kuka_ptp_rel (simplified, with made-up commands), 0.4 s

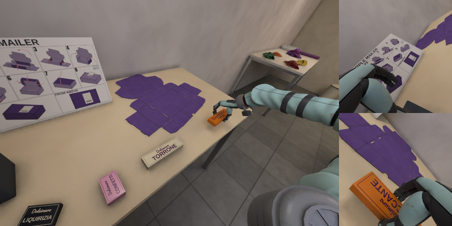R joints 106 124 -113 98 134 -42 -20, 437 -573 856, 0 0 -100, 99 15 0, 40, tips 13 10 105, 18 63 105, 3 63 105. L joints 100 96 -79 133 67 -43 74, 526 187 954, 28 -22 -94, -86 38 -34, 59, tips 13 -4 105, 18 -75 105, 3 -75 105. Torso joints 134. Base. Head -34 28. Camera 215 -53 1248, 57 -50 -65, -54 -83 16

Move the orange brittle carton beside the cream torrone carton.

R: PTP_REL {A1 -3.52, A2 -0.45, A3 8.27, A4 14.74, A5 -18.09, A6 2.11, A7 23.63}
R: GRIP(25.6)
L: GRIP(59.3)
